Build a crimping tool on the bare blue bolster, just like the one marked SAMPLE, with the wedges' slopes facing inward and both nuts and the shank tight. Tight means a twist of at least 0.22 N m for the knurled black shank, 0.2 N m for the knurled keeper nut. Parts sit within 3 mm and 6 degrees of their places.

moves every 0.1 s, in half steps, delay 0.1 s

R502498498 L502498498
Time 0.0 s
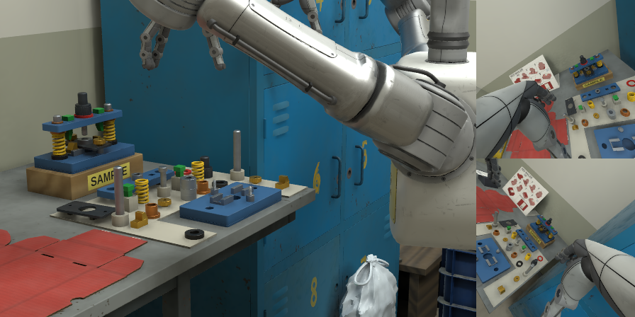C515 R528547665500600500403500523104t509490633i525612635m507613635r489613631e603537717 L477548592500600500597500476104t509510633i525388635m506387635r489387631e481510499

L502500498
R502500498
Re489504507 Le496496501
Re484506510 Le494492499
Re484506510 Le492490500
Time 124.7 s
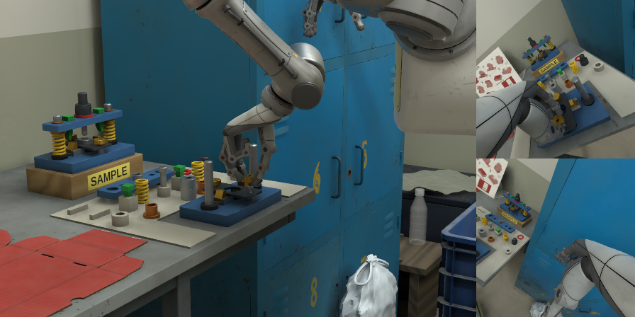C515 R553543692507599486416513552104t509490633i525612635m507613635r489613631e638537711 L505603608500600500590500457017t516467634i526434636m507432635r489453560e475497554

Lt500486496
L502500498t500486496
L503506497t500486496
L503514497498500500500t500486496
L503516497t500486496e497524503
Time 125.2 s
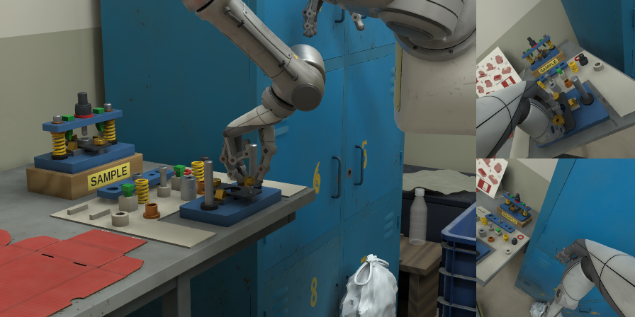C515 R553543692507599486416513552104t509490633i525612635m507613635r489613631e638537711 L505605608500600499590499457017t516467634i526434636m507432635r489453560e475498554

L502516498t500486496e490530494
L502510498t500486496
Lt500486496
Lt500486496
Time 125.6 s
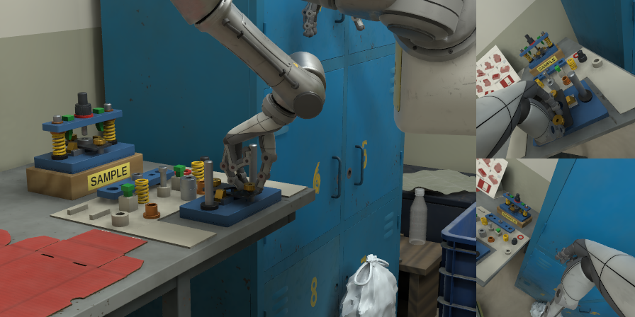C515 R553543692507599486416513552104t509490633i525612635m507613635r489613631e638537711 L505607608500600499590499457017t516467634i526434636m507432635r489453560e474502554

Lt500486496
L502498498500508500500t500486496
L502498498502544500500t500486496
L502500498502584500500t500486496e480476439
L502498498500604500500t500486496
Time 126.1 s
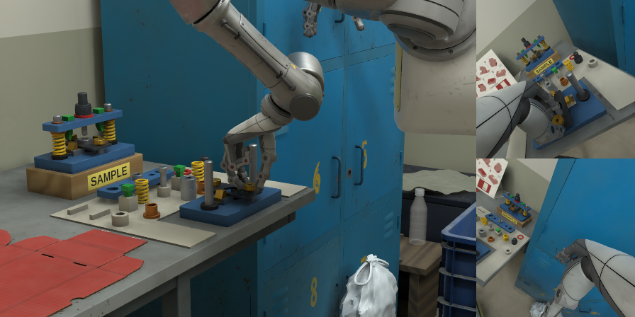C515 R553543692507599486416513552104t509490633i525612635m507613635r489613631e638537711 L505607609500600499584500445017t516467634i526434635m507432635r489453560e473502551

L500498498500608500500t500486496e480474420
L500498498502608498500t500486496
L502498498502608498500t500486496
L502498498502610498500t500485496
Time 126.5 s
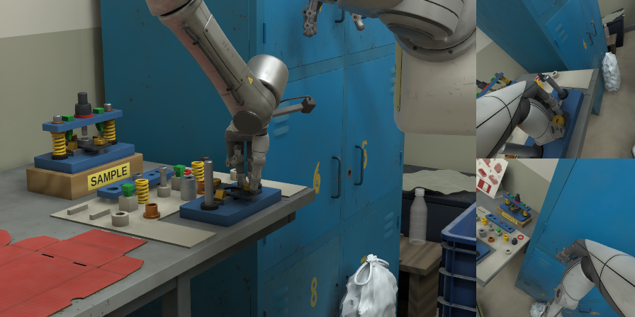C515 R553543692507599486416513552104t509490633i525612635m507613635r489613631e638537711 L505607609499600499520499402017t516468634i526435635m507433635r489453560e469496535

L500498498500610498500t500485496
L500500498500608498500t500485496
L500500498500606498500t500485496e495542513
L500498498500608498500t500485496i498506498
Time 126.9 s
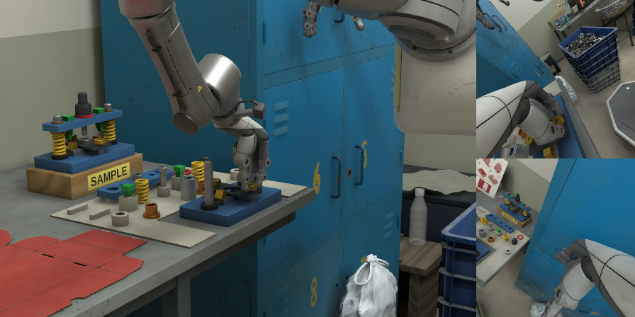C515 R553543692507599486416513552104t509490633i525612635m507613635r489613631e638538711 L505607608498600500443499418017t516468634i526435635m507433635r489453560e467499529

L500500498500608498500t500485496
L500500500500608498500t500486496
L502498500498608500500t500486496
L502500502498606500500t500486496i499508497
